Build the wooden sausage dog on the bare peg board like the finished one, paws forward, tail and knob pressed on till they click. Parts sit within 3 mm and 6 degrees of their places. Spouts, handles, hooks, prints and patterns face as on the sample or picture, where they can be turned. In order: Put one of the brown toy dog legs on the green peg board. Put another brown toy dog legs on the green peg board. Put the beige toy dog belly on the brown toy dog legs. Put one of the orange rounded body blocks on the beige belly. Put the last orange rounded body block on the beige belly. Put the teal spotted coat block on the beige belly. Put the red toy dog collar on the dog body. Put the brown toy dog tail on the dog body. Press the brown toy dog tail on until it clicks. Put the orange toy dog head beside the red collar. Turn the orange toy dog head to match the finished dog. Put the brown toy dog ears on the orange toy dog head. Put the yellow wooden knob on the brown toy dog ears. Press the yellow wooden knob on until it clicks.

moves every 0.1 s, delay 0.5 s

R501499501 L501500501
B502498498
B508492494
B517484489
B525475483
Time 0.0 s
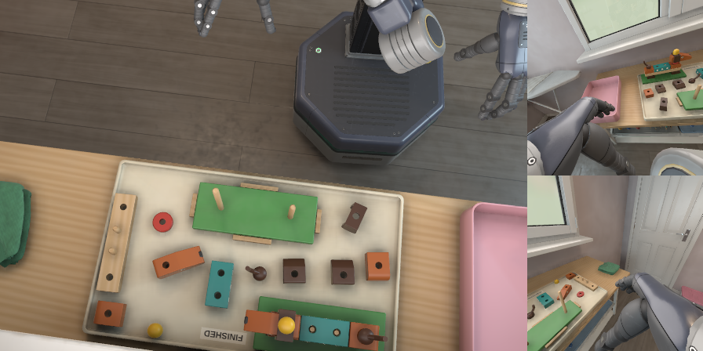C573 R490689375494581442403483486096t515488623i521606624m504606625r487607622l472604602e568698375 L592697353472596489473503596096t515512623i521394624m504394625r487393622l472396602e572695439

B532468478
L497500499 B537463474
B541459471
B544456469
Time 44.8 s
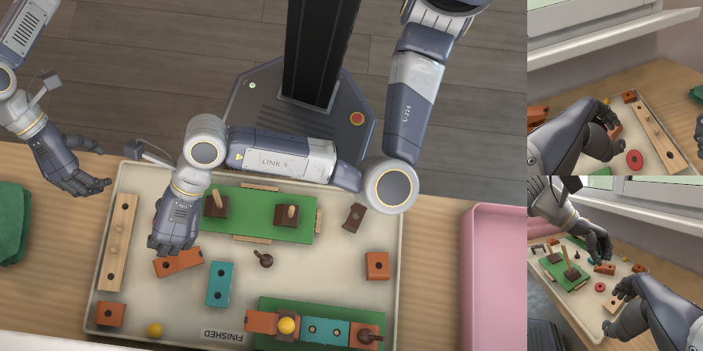C573 R425729324545588514530500405042t515520624i521576626m504576625r488579622l472573609e402698416 L458729295460591504511500599024t515473624i521434625m504434625r487433621l472432609e557702308

R504499485496483505500t500502500i500497500m500495500 L550501495501500503500e550513519
R504500486496483504500t500507499i500495499m500499500 L545500495500500503500e545511522
R505501486496482504500t499500500i500499500m500499500 L536500496500500502500e535508520
R504502486496482504500t500500501 L526500498e524505515
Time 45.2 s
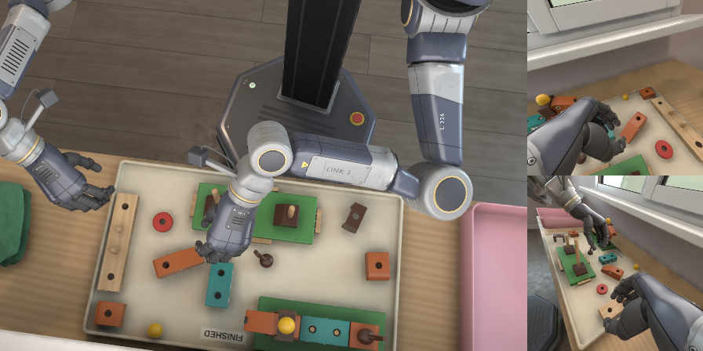C573 R426729317533592522555500417030t515525624i521569626m504571625r488568622l473570609e402694402 L480728292455589505511500599024t515473624i521434625m504434625r487433621l472432609e581708310

R503503486496482504500 L513500499e512502507
R504505487495482503500t500499500 L504499500500500500500e503500501
R504506488495482503500
R503506488495482503500
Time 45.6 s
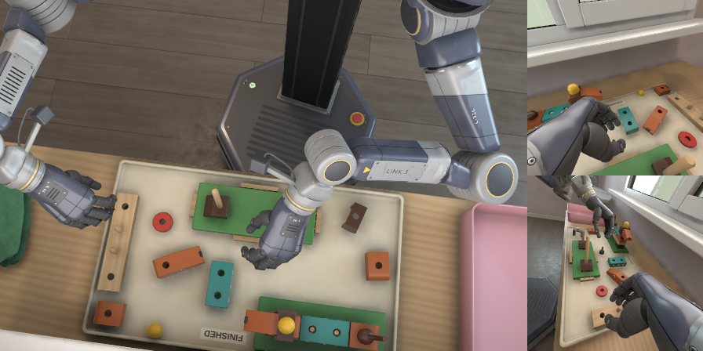C573 R427729311521595524576500435021t515530624i521564625m504567625r488567622l473569609e404690388 L499728290451587505511500599024t515473624i521434625m504434625r487433621l472432609e601713318

R503507488494482502500 L500500501
R503508489494483502500
R503510490495485502500
R503509492497488501500
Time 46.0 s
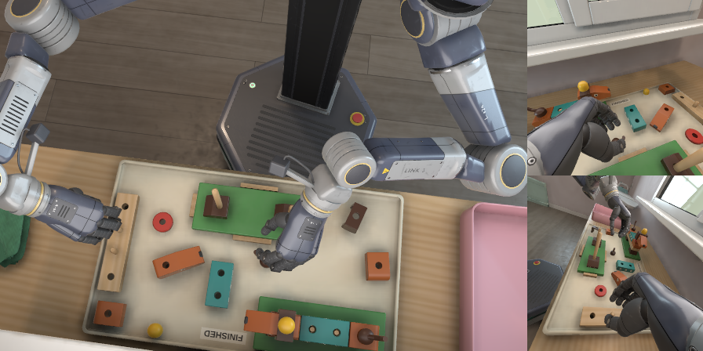C573 R428732304510597521591500458024t515527624i521566625m504567625r488567622l473569609e408688376 L502728289451587506511500599024t515473624i521434625m504434625r487433621l472432609e604713320

R502505496498494500500
hold
hold
hold
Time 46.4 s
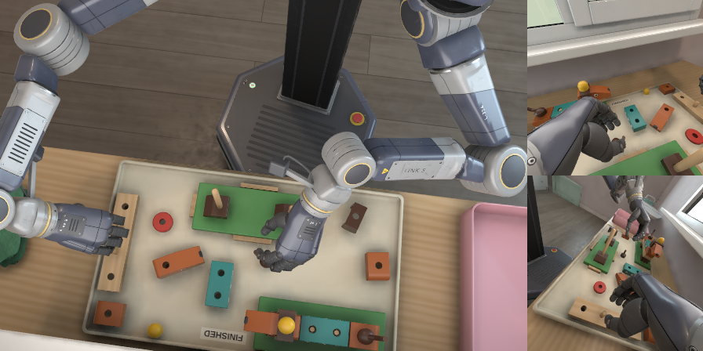C573 R428735299502599515598500482024t515527624i521566625m504567625r488567622l473569609e414687366 L502728289451587506511500599024t515473624i521434625m504434625r487433621l472432609e604713320

hold
hold
L500500500
hold
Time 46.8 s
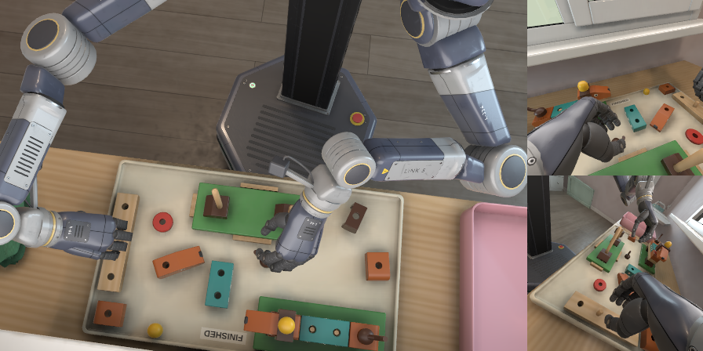C573 R428737297502599513599500488024t515527624i521566625m504567625r488567622l473569609e416687364 L502728289451587506511500599024t515473624i521434625m504434625r487433621l472432609e604713320

hold
R501508502500496500500
R501517503500493500500
R502520504501493500500
R501519505501494501500
R501516504500496501500
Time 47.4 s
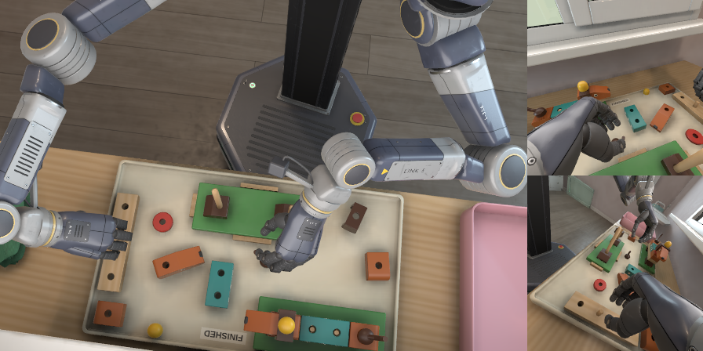C573 R429737297502599513599500488024t515527624i521566625m504567625r488567622l473569609e416687364 L502728289451587506511500599024t515473624i521434625m504434625r487433621l472432609e604713320

R501511503
R501505502
hold
hold
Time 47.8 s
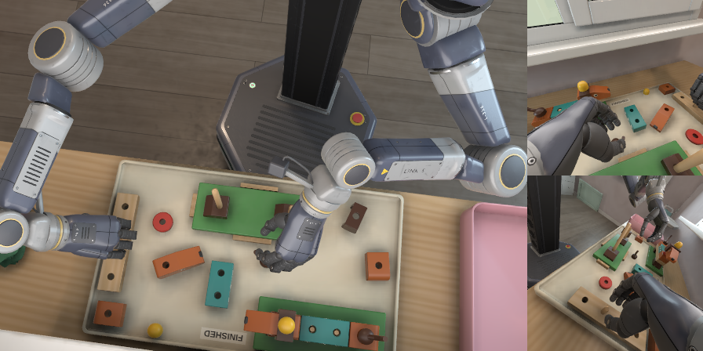C573 R429745298500599515600500498024t515527624i521566625m504567625r488567622l473569609e419690361 L502728289451587506511500599024t515473624i521434625m504434625r487433621l472432609e604713320

Rt500504500i500495500m500496500r500495500l500496500
Rt500505500m500495500r500494500l500495500
Rt500505500i500494500m500495500r500494500l500495500
Rt500504500i500494500m500495500r500494499l500495500
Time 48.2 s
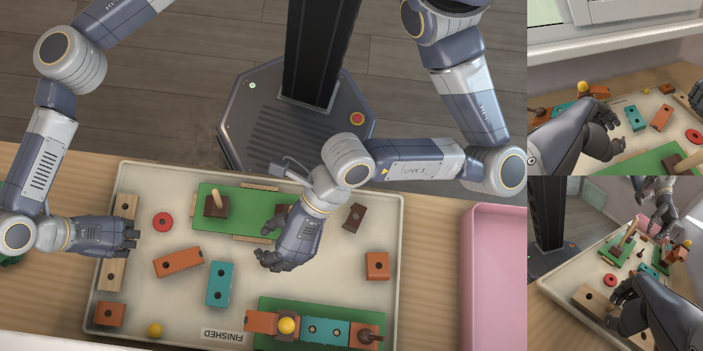C573 R429748299500599514600501499024t515527624i521566625m504567625r488567622l473569609e420691361 L502728289451587506511500599024t515473624i521434625m504434625r487433621l472432609e604713320

Rt500504500i500494500m500495500r500494500l500495500
Rt500504500m500495500r500494500l500494500
Rt500504500i500500499m500495500r500495500l500494500
Rt500499500m500495500r500495500l500494500
Rm500495500l500495500
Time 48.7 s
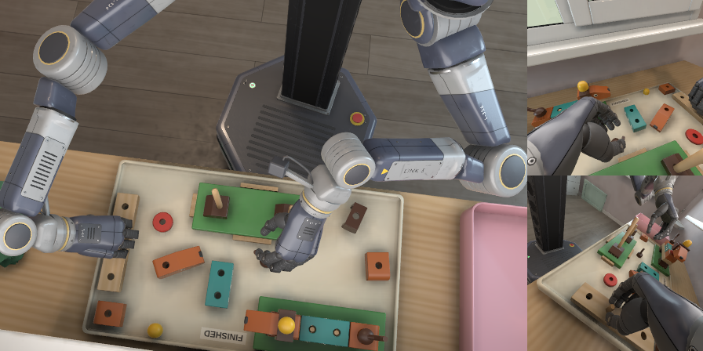C573 R429748299500599514600501499013t515532624i521560626m504561625r488560622l472563609e420691361 L502728289451587506511500599024t515473624i521434625m504434625r487433621l472432609e604713320

Rt500505498i500496499m500500499
Rt501512497i500493499m500500499
Rt502517495i500491497m500499498
Ri499491497
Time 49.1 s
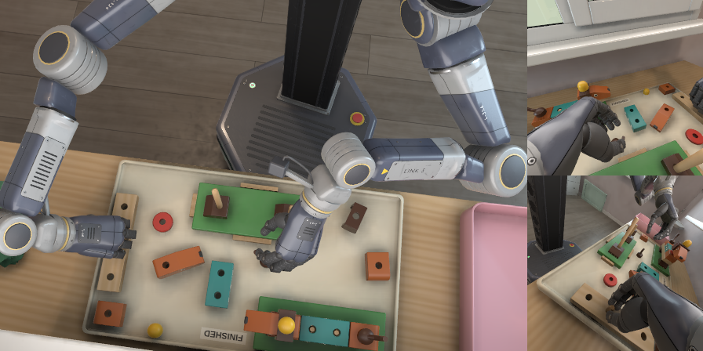C573 R429748299500599514600501499007t515534625i521558625m504555625r488553622l472556610e420691361 L502728289451587506511500599024t515473624i521434625m504434625r487433621l472432609e604713320

Ri499489496m500497499r500499500
Rl501499500
Ri499488496
Rt502514495m500499500
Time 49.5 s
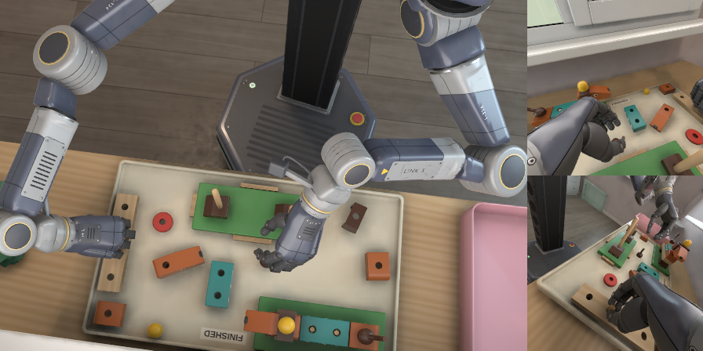C573 R429748299500599514600501499003t515537624i522558626m504553624r488551622l472553609e420691361 L502728289451587506511500599024t515473624i521434625m504434625r487433621l472432609e604713320

Rt502515495l500499499
hold
Ri499487495
Rt502516494m500499499
hold
Ri499486495
Rt503517494
hold
R502499502t503518493i498485494m500498499r500499500
R505499503500501499500e498498502
R509499503
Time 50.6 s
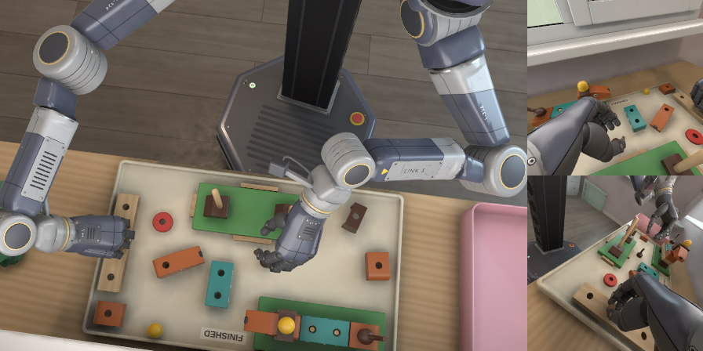C573 R429748299500599514600501499001t515538624i522558626m504551624r488550622l472552609e420691361 L502728289451587506511500599024t515473624i521434625m504434625r487433621l472432609e604713320

R511499503499500500500
R511499502
R510500502
R507500502
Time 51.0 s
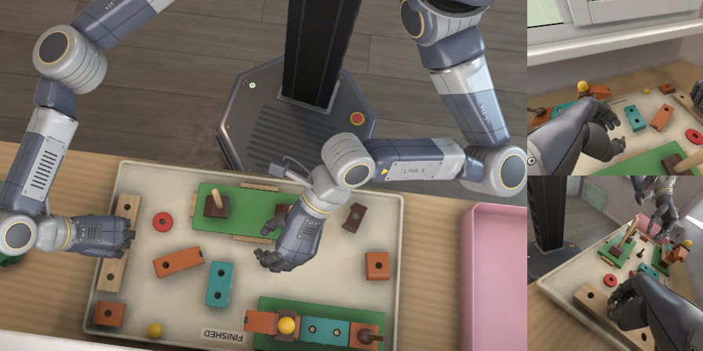C573 R430748299500599514600500498000t514539624i523557626m504551624r488549622l472552609e419691362 L502728289451587506511500599024t515473624i521434625m504434625r487433621l472432609e604713320

hold
R502500501t502508497i498492497m500499500
Rt500499500i500499500m500499500
Rt500498500i500501500m500502500r500502500l500502500
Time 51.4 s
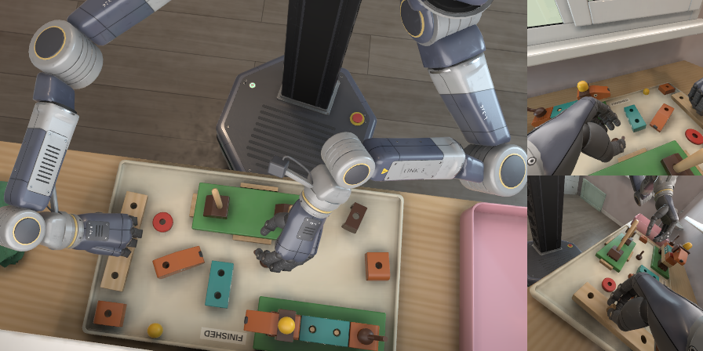C573 R433748300500599513600500498000t514539624i523557626m504551624r488549622l472552609e418692364 L502728289451587506511500599024t515473624i521434625m504434625r487433621l472432609e604713320

Rt500498500i500502500m500503500r500503500l500503500
Rt500497500i500503500m500505500r500505500l500505500
Rt500492500i500507499m500511500r500508500l500510500
Rt500488501i499512499m500516501r500519501l499514501
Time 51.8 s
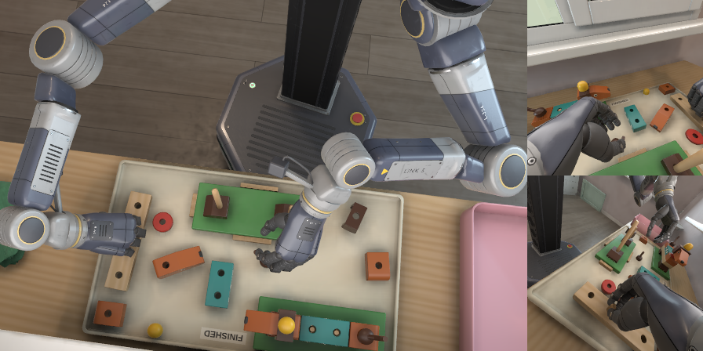C573 R434748300500599514600500498001t514538624i522557626m503552624r488549622l472552609e417692365 L502728289451587506511500599024t515473624i521434625m504434625r487433621l472432609e604713320

Ri499509499m500512501r500516500
Rt501494500i499504500r500510499l500510500
Ri499500500r500503499
hold
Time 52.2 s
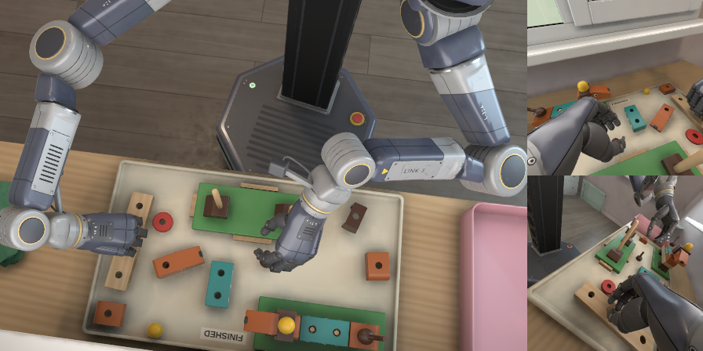C573 R434748300500599513600500498010t514534624i523561626m503557624r488554622l472557609e418692364 L502728289451587506511500599024t515473624i521434625m504434625r487433621l472432609e604713320

Rm501500500
R501498501
R501497500
R500497500
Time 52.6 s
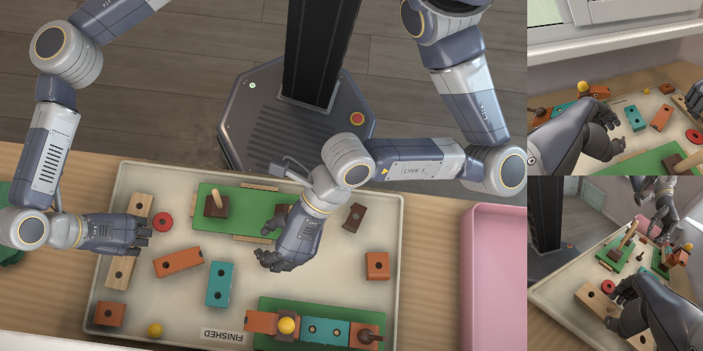C573 R434748300500599513600500498030t515525624i522570625m503569625r488570621l472571609e418692364 L502728289451587506511500599024t515473624i521434625m504434625r487433621l472432609e604713320

R500498501
hold
hold
hold
hold
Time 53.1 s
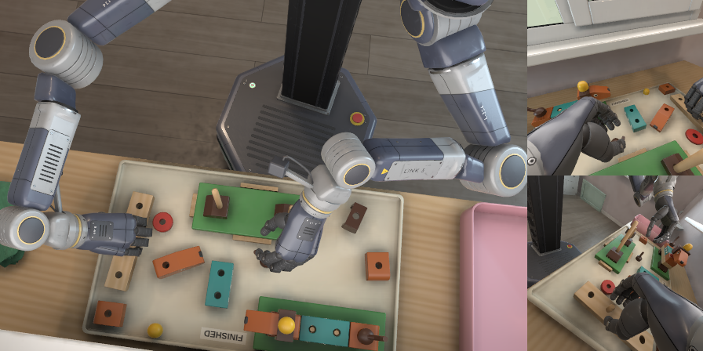C573 R434747300500599513600500498030t515524624i521569625m504569625r488570621l472572609e418692364 L502728289451587506511500599024t515473624i521434625m504434625r487433621l472432609e604713320

hold
R501500502
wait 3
R501487499 L506491499
R500477497500501500500 L512481497
R500480494499506500500 L517472496
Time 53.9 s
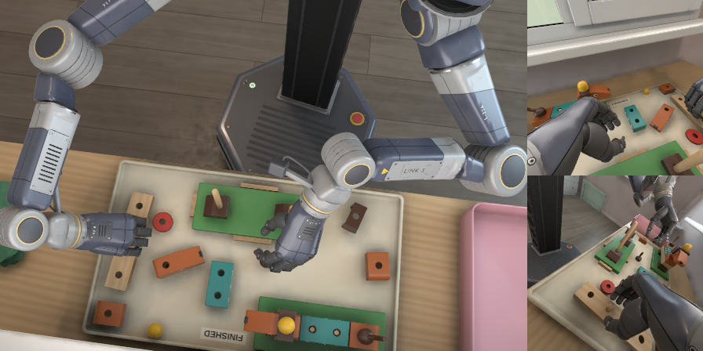C573 R434747300500599513600500498030t515524624i521569625m504569625r488570621l472572609e417692365 L502728289451587506511500599024t515473624i521434625m504434625r487433621l472432609e604713320

R500491491498512500500t500495500i500505500m500505500r500505500l500505500 L520466494e512481495
R499502492498513500500t500487500i500513500m500513500r500513500l501510500 L521463494e513478495
R499509495499511500500 L521464494e512479496
R500507498499506500500l501506500 L517470495
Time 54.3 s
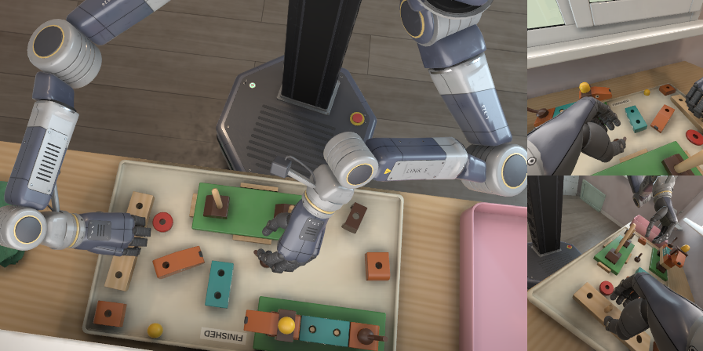C573 R434742299500599513600500498030t515524624i521569625m504569625r488570621l472572609e417690364 L504725288451587506511500599024t515473624i521434625m504434625r487433621l472432609e605712320

R500502500499502500500l500504500 L513478496
L507488498500500501500
hold
hold
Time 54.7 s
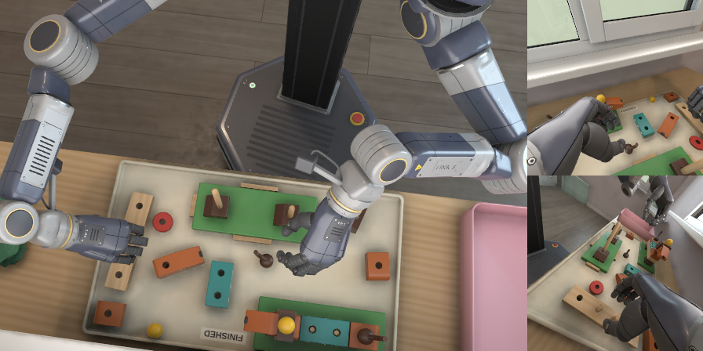C573 R434742295502599511598500481050t515514624i521580625m504580625r488580622l473581609e416691366 L513709285451587505511500599024t515473624i521434625m504434625r487433621l472432609e611703318

hold
hold
R501499501 Lt500501500i500498500m500501500
Lt500509501i499488502m500507496r500505498l501501499
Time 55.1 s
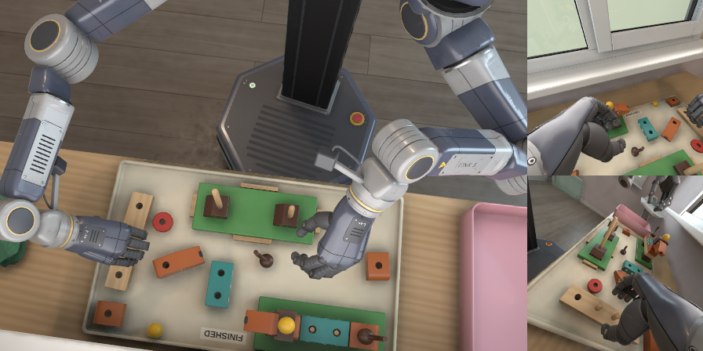C573 R434743295503599511598500479056t515511624i521582625m504582625r488583621l473585609e415692367 L517703284450586506511500599024t515473624i521434625m504434625r487433621l472432609e612700318

Lt500523502i497474502m501519478r501520485l503513495
Lt500533499i495468499m502521461r502527466l506525480
Lt500530497i495473496m501514460r503520455l506527463
Li498485496m500504473r501507462l503515459
Li499494498m501501490r500499480l501505474
Lm501500495r500498494
Lm501500497r500500498l501500498
